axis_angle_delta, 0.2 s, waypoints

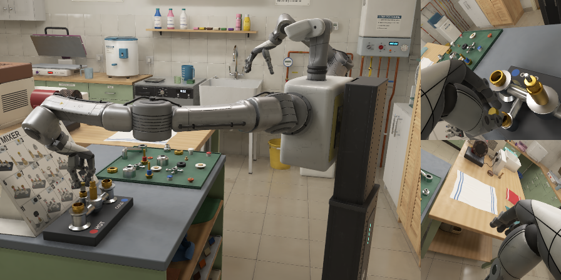R 446 -400 1238, 0 0 -100, 100 0 0, 104, tips 9 -10 133, 25 112 135, 7 113 135, -11 113 131. L 601 546 968, 0 0 -100, 18 98 0, 7, tips 16 -38 135, 26 -60 135, 7 -62 136, -11 -46 60. Base. Camera -352 1361 1464, 49 -82 -28, -86 -52 2

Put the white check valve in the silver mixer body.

right position: 0.0 0.0 0.0; rotation: 0.23 -0.97 0.06 0.1
left position: 0.0 0.0 0.0; gripper: 0.0; thumb: 0.0 -1.0 -0.3; index: -0.1 0.3 -0.1; middle: -0.1 0.6 -0.2; ring: 0.0 0.0 0.0
base: 0.0 0.0 0.0
